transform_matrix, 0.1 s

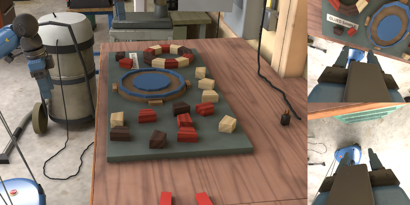R 361 -329 112, 15 -4 -99, -12 -99 2, 57. L 671 -47 269, 9 0 -100, -4 -100 0, 57. Base. Camera 409 -1470 657, 24 85 -48, 96 -27 -1
right matrix: 0.981 -0.120 0.153 0.361 -0.116 -0.993 -0.038 -0.329 0.157 0.020 -0.987 0.112; gripper: 0.057
left matrix: 0.995 -0.044 0.092 0.671 -0.044 -0.999 -0.003 -0.047 0.092 -0.001 -0.996 0.269; gripper: 0.057
base: 0.000 0.000 0.000

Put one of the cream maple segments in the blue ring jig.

right matrix: 0.981 -0.120 0.153 0.361 -0.116 -0.993 -0.038 -0.329 0.156 0.020 -0.987 0.112
base: 0.003 -0.002 -0.001
